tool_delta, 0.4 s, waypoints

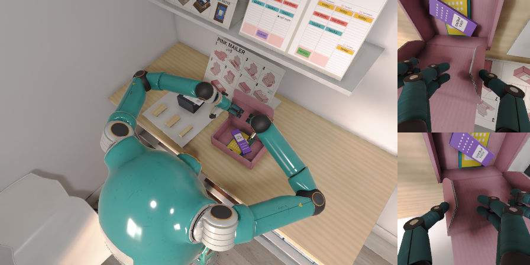R 177 1000 670, 14 83 53, -80 -22 55, 52, tips 0 -36 146, 12 33 147, -12 32 146. L 68 1000 762, 52 83 20, -65 23 72, 54, tips 0 37 146, 12 -34 147, -12 -34 147. Base. Camera 1190, -8 84 54, 100 9 0

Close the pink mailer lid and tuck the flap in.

R483480461500500499493t500506499i500500500m500501500 L483519462500500501493t500493500i500500500m500500500 B500500500
